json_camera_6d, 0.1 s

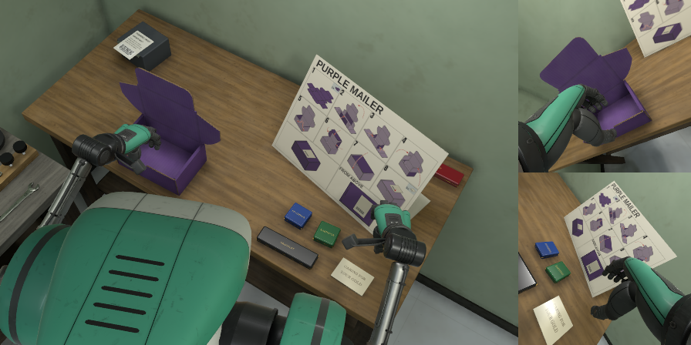R 272 138 1289, 1 43 90, 7 -90 43, 66, tips 15 6 125, 21 87 126, 4 87 125, -13 88 122, -27 88 110. L -279 -42 1397, 8 43 90, -47 81 -35, 50, tips 15 -14 124, 21 -80 125, 4 -80 125, -13 -80 122, -27 -82 109. Base. Camera 2103, 0 -54 -84
{"right": {"position": [0.272, 0.138, 1.289], "rotation": [-0.997, -0.060, 0.038, 0.070, -0.899, 0.432], "gripper": 0.066, "thumb": [0.015, 0.006, 0.125], "index": [0.021, 0.087, 0.126], "middle": [0.004, 0.087, 0.125], "ring": [-0.013, 0.088, 0.122], "little": [-0.027, 0.088, 0.110]}, "left": {"position": [-0.279, -0.042, 1.397], "rotation": [0.879, 0.396, -0.266, -0.471, 0.810, -0.349], "gripper": 0.050, "thumb": [0.015, -0.014, 0.124], "index": [0.021, -0.080, 0.125], "middle": [0.004, -0.080, 0.125], "ring": [-0.013, -0.080, 0.122], "little": [-0.027, -0.082, 0.109]}, "base": [0.000, 0.000, 0.000]}

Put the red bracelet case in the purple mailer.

{"right": {"position": [0.271, 0.137, 1.290], "rotation": [-0.997, -0.059, 0.039, 0.070, -0.899, 0.433], "gripper": 0.067, "thumb": [0.015, 0.006, 0.125], "index": [0.021, 0.088, 0.126], "middle": [0.004, 0.088, 0.125], "ring": [-0.013, 0.088, 0.122], "little": [-0.027, 0.090, 0.110]}, "left": {"position": [-0.280, -0.042, 1.398], "rotation": [0.879, 0.395, -0.267, -0.471, 0.810, -0.350], "gripper": 0.051, "thumb": [0.015, -0.015, 0.124], "index": [0.021, -0.080, 0.125], "middle": [0.004, -0.080, 0.125], "ring": [-0.013, -0.081, 0.122], "little": [-0.027, -0.082, 0.109]}, "base": [-0.007, -0.027, 0.008]}
